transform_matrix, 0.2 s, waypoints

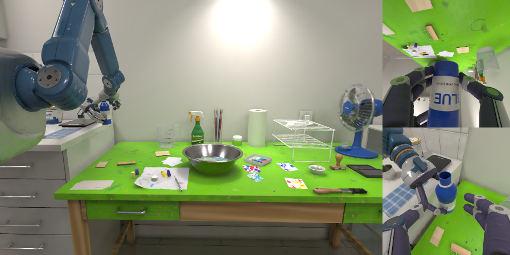R 639 -115 289, 68 45 -58, 57 -82 3, 67, tips 0 -43 146, 12 42 147, -12 42 146. L 672 -94 222, -6 -81 -58, 100 -8 0, 39, tips 0 28 145, 12 -28 146, -12 -27 146. Camera -501 -579 419, 98 3 -20, 3 -100 0
right matrix: 0.459 0.573 0.679 0.639 0.353 -0.819 0.453 -0.115 0.815 0.032 -0.578 0.289; gripper: 0.067; thumb: 0.000 -0.043 0.146; index: 0.012 0.042 0.147; middle: -0.012 0.042 0.146
left matrix: 0.047 0.997 -0.063 0.672 0.583 -0.078 -0.809 -0.094 -0.811 0.001 -0.585 0.222; gripper: 0.039; thumb: 0.000 0.028 0.145; index: 0.012 -0.028 0.146; middle: -0.012 -0.027 0.146

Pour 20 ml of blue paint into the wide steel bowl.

right matrix: 0.456 0.573 0.681 0.652 0.357 -0.819 0.450 -0.104 0.815 0.037 -0.578 0.277; gripper: 0.068
left matrix: 0.045 0.997 -0.064 0.672 0.582 -0.078 -0.809 -0.093 -0.812 0.000 -0.584 0.222; gripper: 0.024; thumb: 0.000 -0.005 0.132; index: 0.012 0.000 0.135; middle: -0.012 0.000 0.135
